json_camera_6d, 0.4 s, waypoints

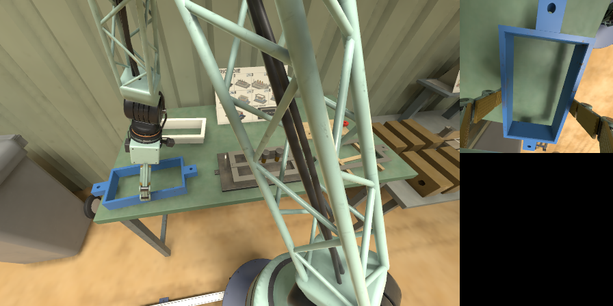R -331 108 688, -30 70 65, 24 72 -65, 159. Base. Head -11 48. Camera 648, 0 -67 -74
{"arm": {"position": [-0.331, 0.108, 0.688], "rotation": [0.924, 0.042, 0.380, 0.237, 0.718, -0.655], "gripper": 0.159}, "base": [0.000, 0.000, 0.000], "head": [-0.194, 0.837]}

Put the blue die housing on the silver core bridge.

{"arm": {"position": [-0.294, 0.044, 0.632], "rotation": [0.920, 0.048, 0.389, 0.237, 0.722, -0.650], "gripper": 0.148}, "base": [0.000, 0.000, 0.001], "head": [-0.206, 0.838]}
